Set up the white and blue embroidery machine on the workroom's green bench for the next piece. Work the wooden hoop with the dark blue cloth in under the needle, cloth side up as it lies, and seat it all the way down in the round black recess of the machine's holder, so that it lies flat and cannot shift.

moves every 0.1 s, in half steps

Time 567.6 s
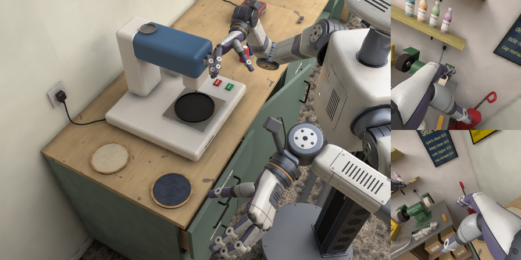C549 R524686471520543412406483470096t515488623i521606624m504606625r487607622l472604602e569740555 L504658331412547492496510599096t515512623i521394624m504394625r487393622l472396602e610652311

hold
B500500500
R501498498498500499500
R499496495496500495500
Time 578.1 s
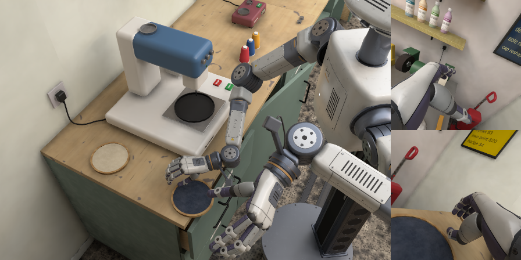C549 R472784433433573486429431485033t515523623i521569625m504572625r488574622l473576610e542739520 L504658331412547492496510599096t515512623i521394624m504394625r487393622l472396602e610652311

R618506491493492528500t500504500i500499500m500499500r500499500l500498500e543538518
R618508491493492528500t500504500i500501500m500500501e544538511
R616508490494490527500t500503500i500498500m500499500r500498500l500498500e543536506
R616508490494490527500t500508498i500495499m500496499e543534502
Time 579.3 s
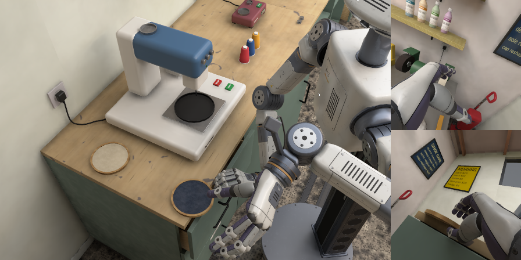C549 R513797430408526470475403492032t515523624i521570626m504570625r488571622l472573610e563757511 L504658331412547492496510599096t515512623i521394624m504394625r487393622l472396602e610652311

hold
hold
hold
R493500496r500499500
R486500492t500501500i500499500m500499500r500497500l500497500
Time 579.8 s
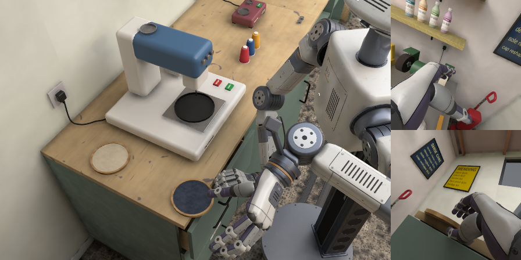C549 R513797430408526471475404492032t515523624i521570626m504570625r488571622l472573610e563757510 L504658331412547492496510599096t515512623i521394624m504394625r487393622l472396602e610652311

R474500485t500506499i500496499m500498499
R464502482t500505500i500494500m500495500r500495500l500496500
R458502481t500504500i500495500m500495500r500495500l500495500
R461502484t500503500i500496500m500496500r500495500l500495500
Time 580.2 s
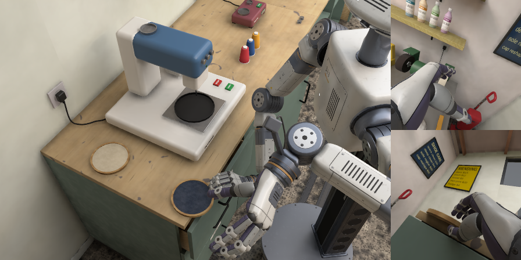C549 R507797426408526471475403492022t515528624i521565626m504566625r488566622l472569610e562757506 L504658331412547492496510599096t515512623i521394624m504394625r487393622l472396602e610652311

R469502489t500504500i500496500m500496500r500496500l500495500
R478500494t500506498i500496499m500498499
R489500496t501517495i500491497m500495498
Rt500503499i500498499m500499499
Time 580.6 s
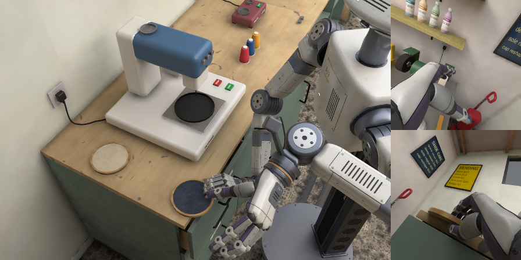C549 R502797425408526471475404492013t515533623i521561625m504562625r488562622l472564610e561756504 L504658331412547492496510599096t515512623i521394624m504394625r487393622l472396602e610652311

Rt501509497i500494498m500497499r500495500l500495500
Rt502518493i499488496m500495499
Rt504530485i499482493m500492497
Rt504532484i499481492m500492497r501494497
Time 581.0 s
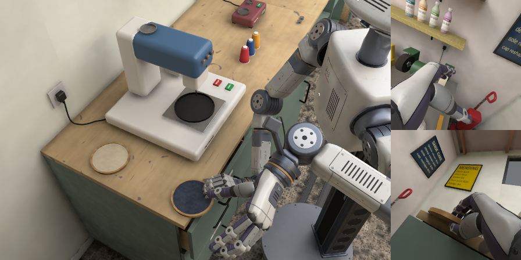C549 R502797425408526471475404492007t516537622i521559624m504560624r488559622l472560610e561756504 L504658331412547492496510599096t515512623i521394624m504394625r487393622l472396602e610652311

Rt504532483i499480491m501491496r501493497l500499500
Rt504532483i498479491m501490496l500498500
R500500500500500500500t504533482r500495498
hold
hold
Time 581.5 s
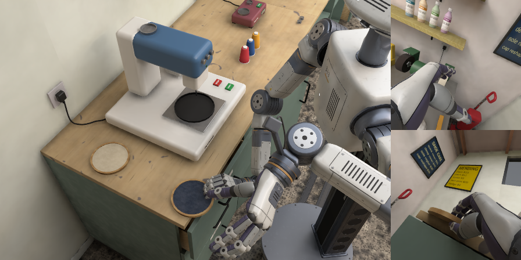C549 R502797425408526471476403492006t516537623i522558625m505559624r488558622l472557610e561756503 L504658331412547492496510599096t515512623i521394624m504394625r487393622l472396602e610652311

R500492500
R499482502
R499462502e479486525
R498446503
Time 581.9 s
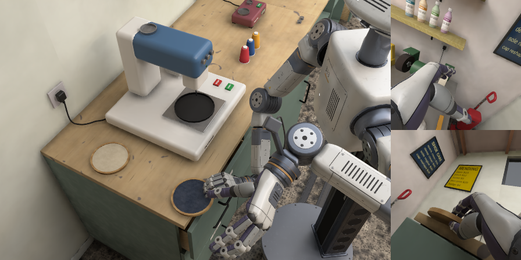C549 R502794425408526471475403492005t516538622i522559625m505559624r488558621l472557610e559755506 L504658331412547492496510599096t515512623i521394624m504394625r487393622l472396602e610652311

R493430508500498500500
R488420516500496500500t503531484i498477490
R479408529502494501500
R474404541502490501500t502528485i499475488m500490495
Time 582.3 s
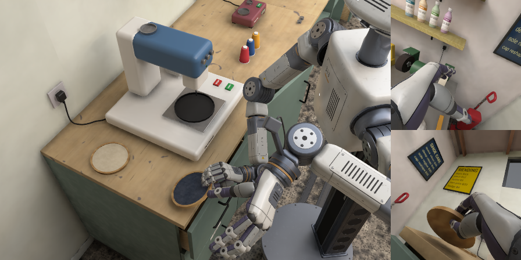C549 R501782427409526469475404491004t517541621i518561626m504559624r488556621l472557610e553750517 L504658331412547492496510599096t515512623i521394624m504394625r487393622l472396602e610652311

R482406552501486503500e461440593
R503414559501480503500t500526486i502472487r500498500
R537438560501476505500
R566466558501472505500i496474487r501495498
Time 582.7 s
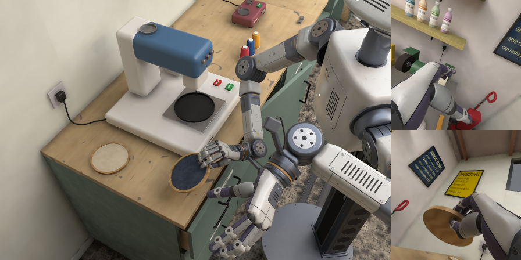C549 R500763438412526459478403487004t518541621i523561626m504559624r487556621l472557610e548738535 L504658331412547492496510599096t515512623i521394624m504394625r487393622l472396602e610652311

R579490547502472504500r501494497
R568496539502476504500e513472554
R546500524501484503500e507480532
R527500513501490503500
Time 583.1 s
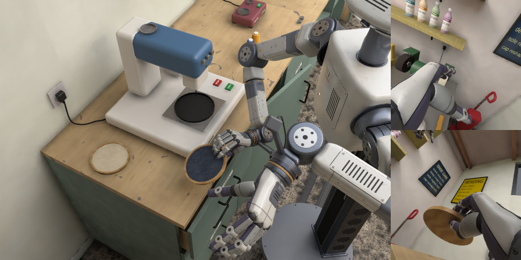C549 R513761445419525447482403482004t518540622i524560626m504558624r488556621l472557610e551733547 L504658332412547492496510599096t515512623i521394624m504394625r487393622l472396602e610652311

R513502505
R506502501500498500500t498528486
hold
R500500500
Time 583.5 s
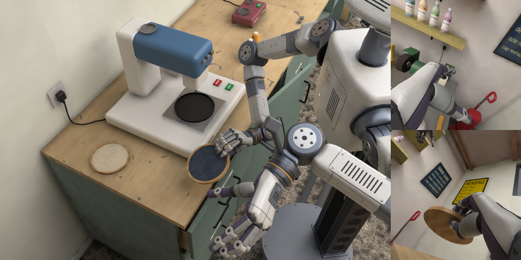C549 R515762446420524445483403482004t518540622i524560625m504558624r488556621l472557610e551732548 L504658331412547492496510599096t515512623i521394624m504394625r487393622l472396602e610652311

hold
B500500497
B500500488
Rt498529484i496476488 B500500474
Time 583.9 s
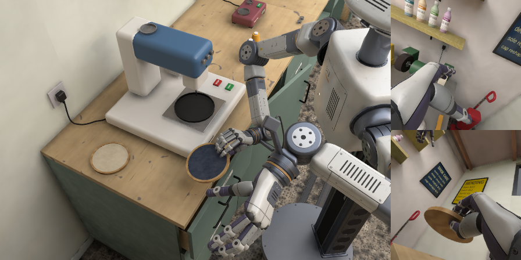C549 R515762447420524446483403482004t518539622i524559625m504558624r488556621l472557610e552732549 L503658333412547493498510599096t515512623i521394624m504394625r487393622l472396602e608652312

B500500460
B500500448
B500500437
Rt497528485 B500500429
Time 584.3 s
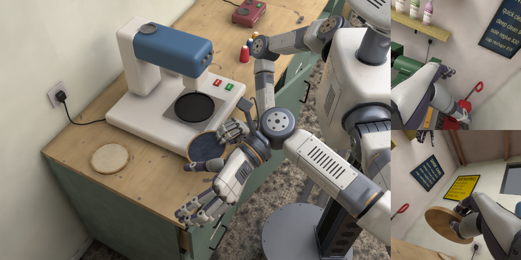C549 R516762462413524457480403484004t517539622i522560625m504558624r488555621l472557610e567732558 L488658351412548505511510599096t515512623i521394624m504394625r487393622l472396602e589652315

B500500423
B500500421
B500500421
B500500424
